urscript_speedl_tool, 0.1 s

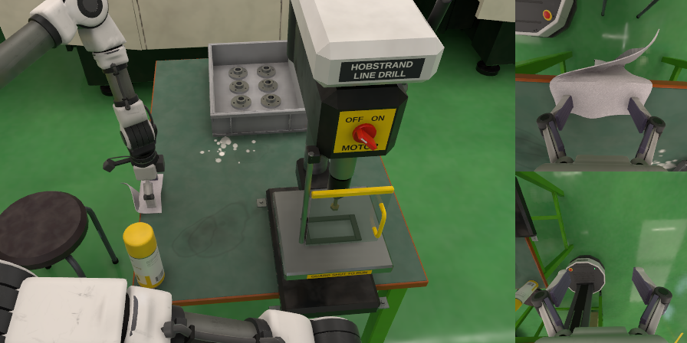R 71 684 187, 0 100 0, 9 0 -100, 96. L -288 986 864, 1 100 1, -10 -1 99, 88. Camera 1732, 0 72 69, 100 0 0

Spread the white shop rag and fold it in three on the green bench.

speedl(in_tool([0.000, 0.000, 0.000, 0.00, 0.00, 0.00]), a=5) # right
rq_move(0) # right
speedl(in_tool([0.000, 0.000, 0.000, 0.00, 0.00, 0.00]), a=5) # left
rq_move(21) # left
